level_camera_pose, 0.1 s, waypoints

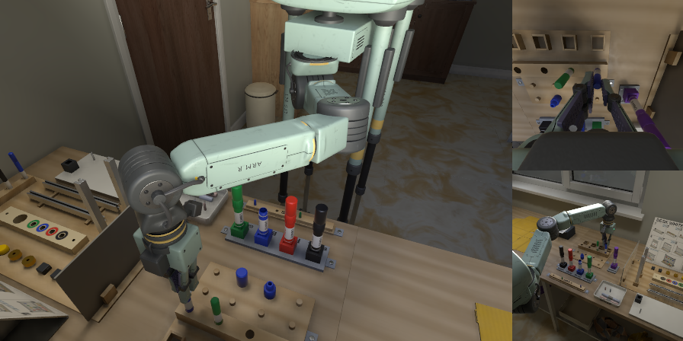R -141 494 299, 0 100 0, -93 0 38, 13. Base. Camera 1355, -1 62 79, 100 2 0
R465623325500600500407500538013 B500500500

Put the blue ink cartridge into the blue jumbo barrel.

R465623325499600501408499539000
